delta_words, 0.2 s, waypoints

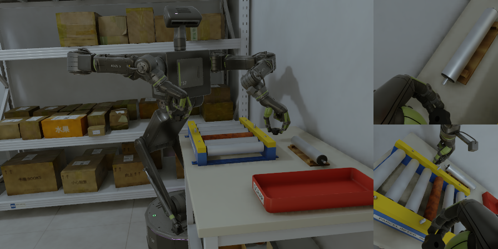R -43 244 1016, 1 100 -1, 100 -1 -5, 28, tips 15 23 124, 23 66 125, 6 67 125, -10 43 56, -22 42 51. L 343 330 1061, 1 100 0, -92 1 39, 28, tips 15 -24 124, 24 -67 126, 7 -67 125, -10 -43 56, -22 -42 51. Base. Camera 380, -1 27 96, 100 5 0

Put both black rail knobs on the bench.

R left 19 down 3 near 2 cw 3 close 15t502520495i498491497m500492497r500499500l500500500 L down 13 close 15t501479494i497512496m500510496r500500500l501500500
